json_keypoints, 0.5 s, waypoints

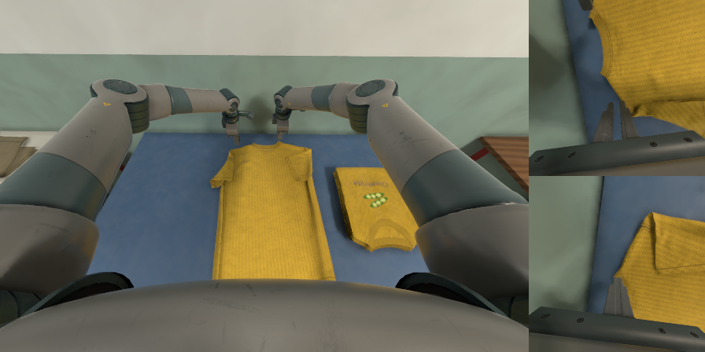R 809 -79 64, 21 0 -98, -98 -1 -21, 0. L 777 138 65, 17 0 -98, -98 -2 -17, 14. Base. Head 0 56. Camera 130 1 715, 55 0 -83, 0 -100 0
{"right": {"points": [784.2, -79.2, 181.8, 818.9, -78.6, 66.5, 799.4, -78.8, 62.3]}, "left": {"points": [756.1, 138.9, 182.8, 760.2, 138.1, 61.7, 793.4, 138.8, 67.5]}, "base": [0.0, 0.0, 0.000], "head": [0.001, 0.978]}

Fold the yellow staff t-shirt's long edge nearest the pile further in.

{"right": {"points": [735.8, -80.9, 195.7, 773.5, -75.1, 80.6, 740.0, -84.0, 74.5]}, "left": {"points": [758.2, 140.8, 184.3, 759.8, 137.7, 63.0, 795.0, 146.4, 68.7]}, "base": [-0.1, 0.0, 0.000], "head": [0.003, 0.978]}
